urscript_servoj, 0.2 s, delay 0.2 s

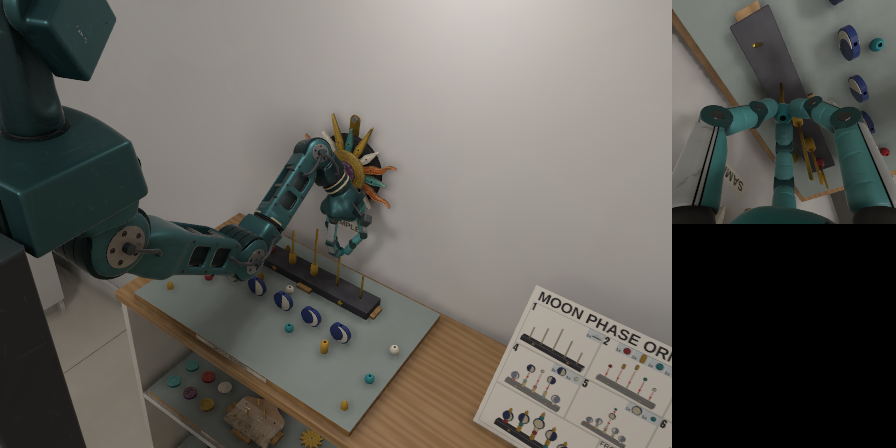R joints 3 47 77 -37 -99 -140, 608 -104 156, -8 -8 -99, -52 86 -3, 14, tips 0 -16 152, 12 7 152, -13 8 151. Torso joints 663. Base. Camera -302 -552 952, 72 37 -58, 50 -86 8
servoj([0.0490, 0.8170, 1.3352, -0.6483, -1.7305, -2.4481])
rq_move(231)
set_thumb([0.000, -0.016, 0.152])
set_index([0.012, 0.007, 0.152])
set_middle([-0.013, 0.008, 0.151])
set_torso([0.663])
set_base([0.000, 0.000, 0.0000])

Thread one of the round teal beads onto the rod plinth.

servoj([0.0486, 0.8086, 1.3295, -0.6471, -1.7186, -2.4395])
rq_move(254)
set_thumb([0.000, -0.003, 0.146])
set_index([0.000, -0.003, 0.144])
set_middle([-0.002, -0.002, 0.144])
set_base([0.000, 0.000, -0.0003])
